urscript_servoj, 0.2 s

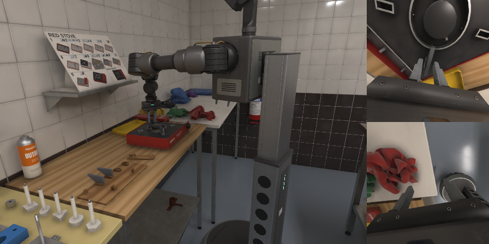R joints 99 59 -119 131 -71 -20 49, 403 -382 133, 16 -7 -98, -93 -34 -13, 76. L joints 87 15 -105 77 -70 -2 127, 594 139 102, 8 -3 -100, 42 91 0, 26. Torso joints 871. Camera -444 1059 513, 62 -73 -30, -77 -64 -2
servoj([1.7243, 1.0316, -2.0711, 2.2841, -1.2396, -0.3513, 0.8634]) # right
rq_move(79) # right
servoj([1.5262, 0.2694, -1.8386, 1.3499, -1.2238, -0.0365, 2.2234]) # left
rq_move(194) # left
set_torso([0.871])

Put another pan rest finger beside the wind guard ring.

servoj([1.7220, 1.0305, -2.0718, 2.2848, -1.2386, -0.3545, 0.8649]) # right
servoj([1.5842, 0.3046, -1.8306, 1.4107, -1.2573, 0.0050, 2.1827]) # left
set_torso([0.872])
